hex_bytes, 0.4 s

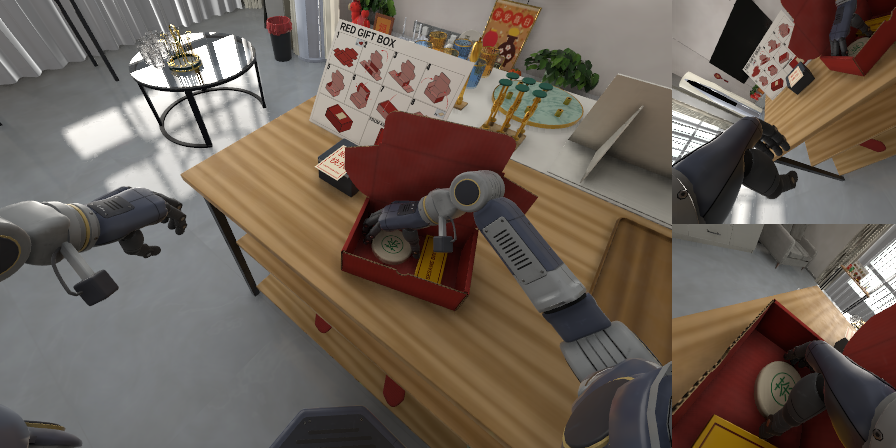R 124 573 383, 0 100 0, -93 0 38, 96, tips 15 -12 123, 21 103 125, 4 104 125, -13 104 121, -28 101 104. L -283 412 291, -10 97 24, -53 15 -83, 32, tips 15 -23 124, 21 -70 125, 4 -71 125, -13 -71 122, -28 -73 110. Base. Head -3 52. Camera 594, 0 79 61, 100 0 0

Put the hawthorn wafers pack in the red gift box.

8337C14E98008008001BA7FE8768217FA7BA8058007E38007FF7CF8018057CF813800800800800800800AB8800800800800800800800800800800800800800800800800800800800800
